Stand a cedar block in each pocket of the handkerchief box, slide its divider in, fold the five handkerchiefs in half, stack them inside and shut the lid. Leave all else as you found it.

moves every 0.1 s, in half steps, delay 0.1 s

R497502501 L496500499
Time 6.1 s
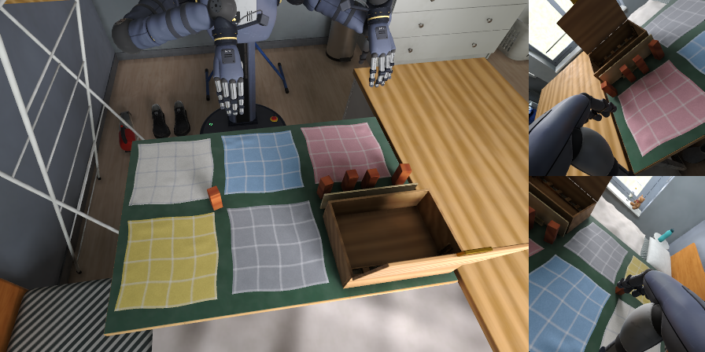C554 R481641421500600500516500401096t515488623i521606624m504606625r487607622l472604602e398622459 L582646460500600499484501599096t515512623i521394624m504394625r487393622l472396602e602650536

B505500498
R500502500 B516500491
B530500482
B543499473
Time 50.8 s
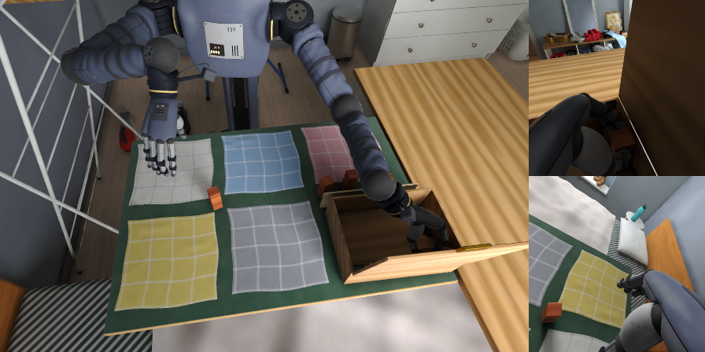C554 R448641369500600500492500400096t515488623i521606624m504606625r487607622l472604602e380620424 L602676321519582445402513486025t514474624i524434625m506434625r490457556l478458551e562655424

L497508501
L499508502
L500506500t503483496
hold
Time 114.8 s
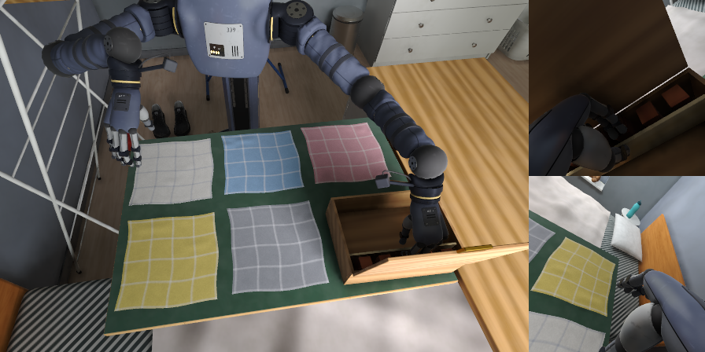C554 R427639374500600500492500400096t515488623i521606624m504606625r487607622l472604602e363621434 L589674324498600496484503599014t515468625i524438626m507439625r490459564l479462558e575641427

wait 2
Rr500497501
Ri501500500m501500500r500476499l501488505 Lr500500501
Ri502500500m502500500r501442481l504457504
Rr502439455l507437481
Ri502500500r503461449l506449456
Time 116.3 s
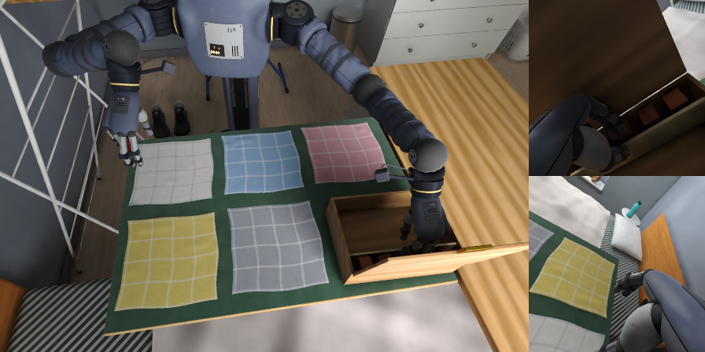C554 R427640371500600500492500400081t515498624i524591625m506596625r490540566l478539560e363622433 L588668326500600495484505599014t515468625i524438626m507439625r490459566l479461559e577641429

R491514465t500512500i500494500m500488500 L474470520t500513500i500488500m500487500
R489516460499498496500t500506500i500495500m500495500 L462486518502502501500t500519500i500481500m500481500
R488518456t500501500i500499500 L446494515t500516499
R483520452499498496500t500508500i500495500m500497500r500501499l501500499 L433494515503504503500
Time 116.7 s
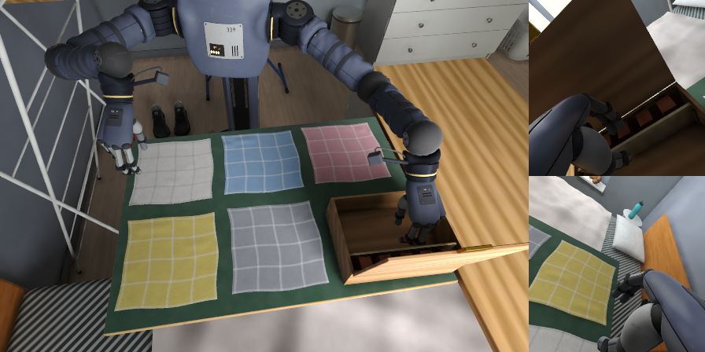C554 R425642364503600500493500400057t515511624i524583625m506583625r490540566l478539560e364624433 L583661330501600495485505599036t515478625i524428626m507427626r490459566l479461559e580641432

R485522448499498496500t500501500i500499500m500499500r500501500 L419494512502504505500
R483524447499498496500t500508500i500496500m500495500r500500499l500500499 L411494511502504505500
R483526445499496496500t500498500i500502500m501500500r500500501 L403496510503504503500e484502486
R483526447t500498500 L400498507503504503500
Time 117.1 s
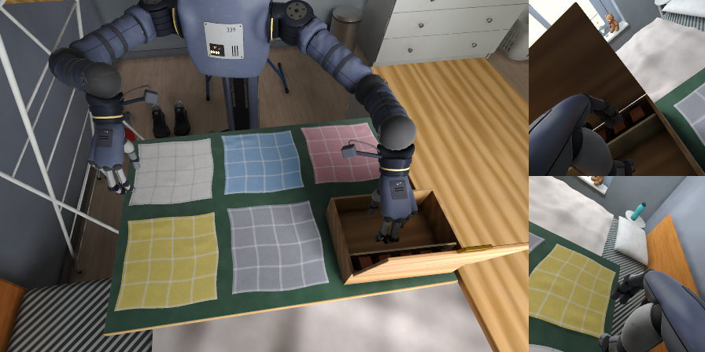C554 R422647353506600501495501400051t515515624i524580625m506581625r490540565l479539559e366626431 L566660333498600496488504599054t515487624i524419626m507419625r490459566l479461559e579644431

R484526450497498497500l500500501 L397498504504504506500
R487528453498498495500 L399498504504504506500
R489526458 L404498502502504505500
R489524464499498497500 L409498500501504504500
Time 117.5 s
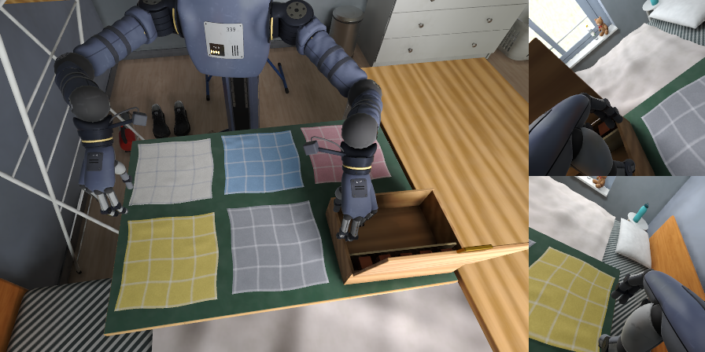C554 R419653342509600500497501400053t515513624i524581625m507582625r490540566l478539560e370628429 L545660334495600499490501600054t515488624i524419626m507419625r490459566l479461559e573645427

R494524468499498497500 L410500498
R495524471499498496500 L410504496501502504500
R495524473499498496500 L405510494501502504500
R495524473499498497500 L401512492501502504500
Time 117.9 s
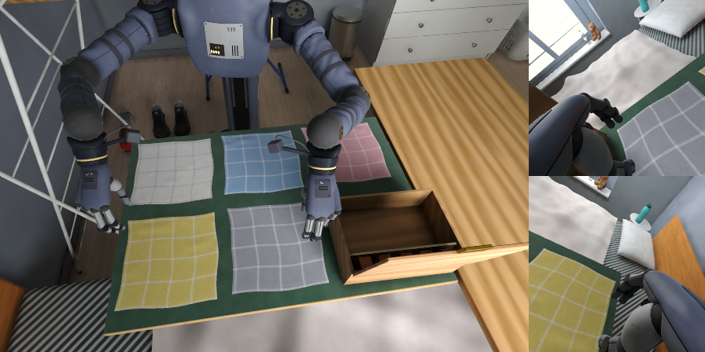C554 R418658335511599500499501400054t515513624i524581625m507582625r490540566l478539560e374630427 L525660333492600499492500600054t515488624i524419626m507419625r490459566l479461559e564646421

R497524473499498497500 L395516492499502504500
R499524474499498497500 L395518492498504506500e440504477
R496524475499498497500 L395520490e439502481
R498524476499498497500 L397522491501502504500e435500481
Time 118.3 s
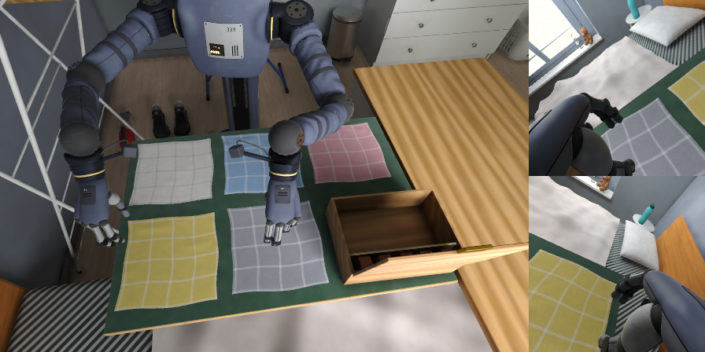C554 R417663329514599500500500400054t515513624i524581625m507582625r490540566l478539560e378632425 L503663331489599499494500600054t515488624i524419626m507419625r490459566l479461559e551648416

R497524478499498497500 L399524492501502504500
R497524480499498497500 L406526490498502506500
R498526482499498497500 L414528491
R499526485 L424528494499500504500
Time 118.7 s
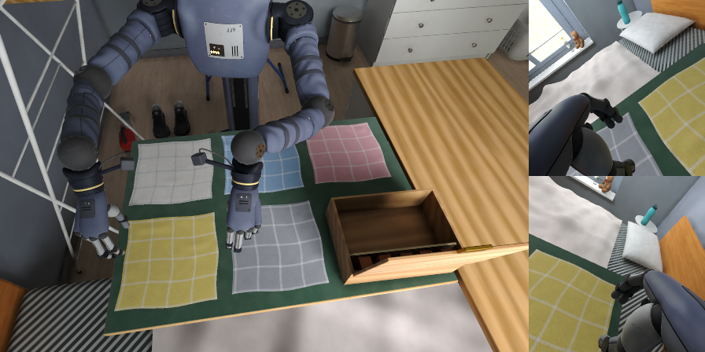C554 R416669324516599500502500400054t515513624i524581625m507582625r490540566l478539560e382633423 L481668329485599499496500600054t515488624i524419626m507419625r490459566l479461559e537648412

R498526487501500498500 L432528495499502504500
R499526491501500498500 L444528495
R500528494 L459528496
R499530496 L473528497499500502500
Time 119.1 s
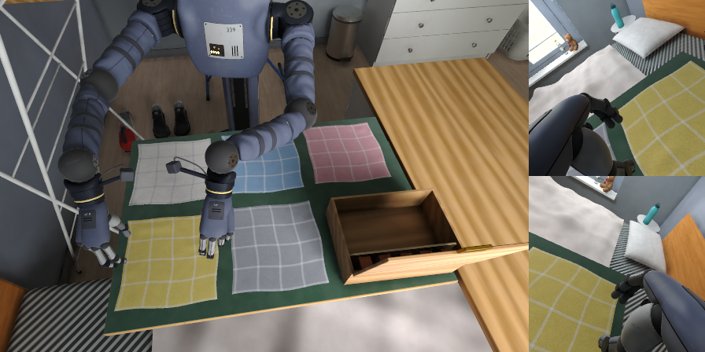C554 R416674321517599501503500400054t515513624i524581625m507582625r490540566l478539560e386635422 L467675327483599499497500600054t515488624i524419626m507419625r490459566l479461559e525649412

R501532498 L484532498
R502534501 L492534497
R502538501 L494536498
R502540501 L496538501
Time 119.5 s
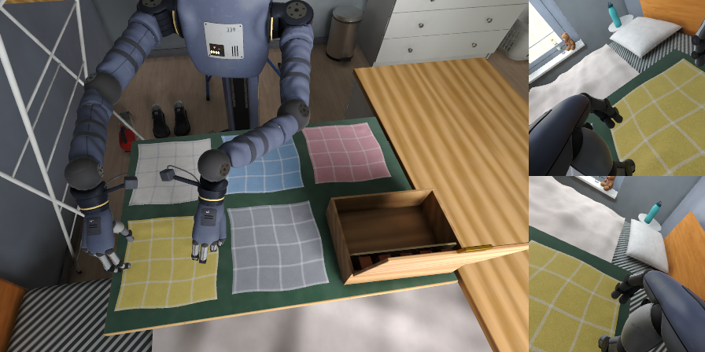C554 R416681321517599501503500400054t515513624i524581625m507582625r490540566l478539560e387638422 L463681327483598499497501600054t515488624i524419626m507419625r490459566l479461559e522651412

R502538501 L496540501
R502534501 L498536499
R502528501 L498530499
R502520501 L497522501
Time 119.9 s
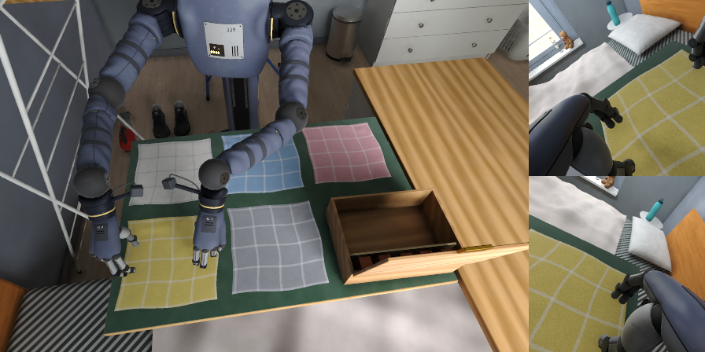C554 R417690321517599501503500400054t515513624i524581625m507582625r490540566l478539560e389642423 L462689326483598499497501600054t515488624i524419626m507419625r490459566l479461559e520654414

R502512501 L497512501
L500502500
hold
hold
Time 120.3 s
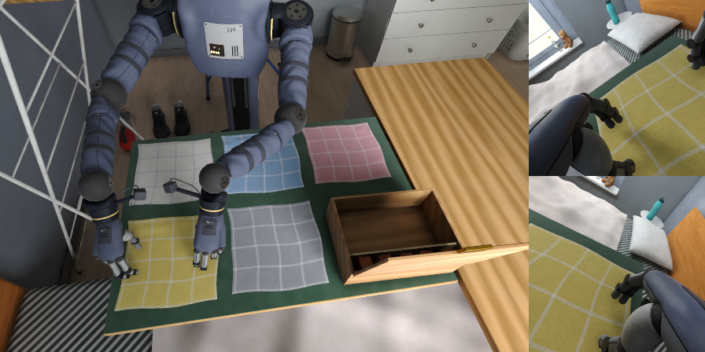C554 R417692321517599501503500400054t515513624i524581625m507582625r490540566l478539560e389643423 L461693326483598499497501600054t515488624i524419626m507419625r490459566l479461559e520655414

hold
R500502500503498499500 L500502500502500501500
R500506500504498499500 L500508500
R500508500504500499500 L500510500503500499500
R500508500504502501500 L499508502503500499500
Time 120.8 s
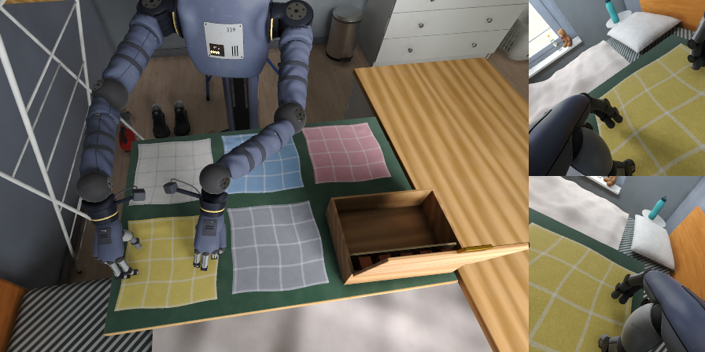C554 R417693321517598502504502400054t515513624i524581625m507582625r490540566l478539560e391642422 L461693326482598500497500600054t515488624i524419626m507419625r490459566l479461559e520655414

hold
R500502500502500501500 L500502500
hold
hold
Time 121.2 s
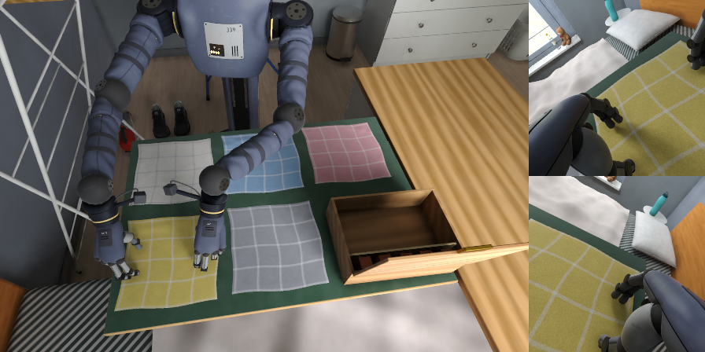C554 R417694321517598504503504400054t515513624i524581625m507582625r490540566l478539560e393642422 L461694327483598501497499600054t515488624i524419626m507419625r490459566l479461559e519655414

hold
R500502500m499500500 L499502502
R502504501 L499504502
R502508501 L500506500
R499510502
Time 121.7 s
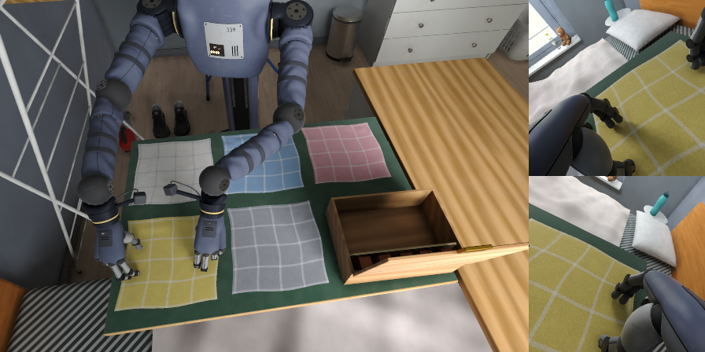C554 R417694321517598504503504400054t515513624i524581625m506581625r490540566l478539560e393642421 L461695327483598501497499600054t515488624i524419626m507419625r490459566l479461559e519656414

L500506500m499499500
R499510502m501500501 L500508500
hold
L500508500
R502512501
